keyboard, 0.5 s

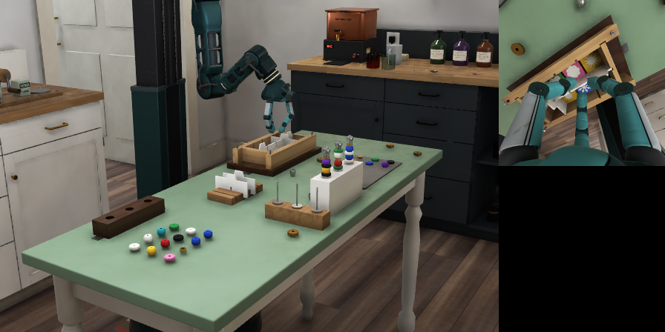R 76 518 2048, -4 100 -8, -99 -4 9, 22, tips 0 -19 153, 17 10 152, -17 10 152. Base. Camera 644, -1 30 95, 100 2 0

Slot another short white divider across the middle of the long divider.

> a45 r10 s111 i1 e1 x1
